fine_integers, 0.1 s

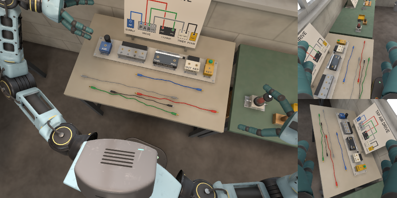R 376 -279 591, 33 79 -52, 91 -12 39, 112, tips 19 -66 131, 19 66 131, -19 66 131, -19 -66 131. L 461 307 613, 37 -83 -42, -92 -39 -4, 112, tips 19 66 131, 19 -66 131, -19 -66 131, -19 66 131. Base. Camera 140 -36 1136, 25 10 -96, 39 -92 0
37565,-27917,59139,-16872,-18219,-13009,11170,1858,-6585,13116,1857,6568,13122,-1857,6568,13122,-1857,-6569,13122,46088,30745,61259,18659,-12699,12248,11170,1857,6612,13103,1857,-6616,13100,-1857,-6616,13100,-1857,6616,13100,0,0,0

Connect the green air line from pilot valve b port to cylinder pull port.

37475,-27875,59182,-16878,-18235,-13009,11170,1858,-6583,13117,1857,6567,13122,-1857,6567,13122,-1857,-6567,13122,45993,30790,61297,18646,-12697,12259,11170,1857,6612,13103,1857,-6616,13100,-1857,-6616,13100,-1857,6616,13100,4792,-3176,508
